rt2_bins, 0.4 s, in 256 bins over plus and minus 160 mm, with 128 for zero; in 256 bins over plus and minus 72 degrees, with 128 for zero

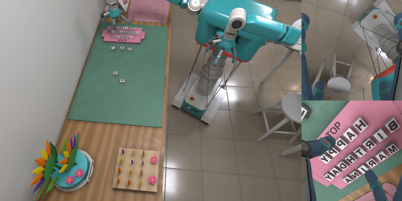R 380 -697 129, 0 1 -100, -88 -48 -1, 60, tips 0 -37 123, 96 0 108, 0 37 123, -96 0 109. L 417 34 271, 0 0 -100, 0 -100 0, 126, tips 0 73 123, 73 0 123, 0 -73 123, -73 0 123. Base. Camera 1206 86 983, -44 -26 -86, -53 85 2

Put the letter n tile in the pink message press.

0 142 125 137 128 128 128 133 128 128 128 128 128 128 128 128 128 128 128 128 128 128 128 128 128 128 0 128 128 128 128 128 128 128 128 128 128 128 128 128 128 128
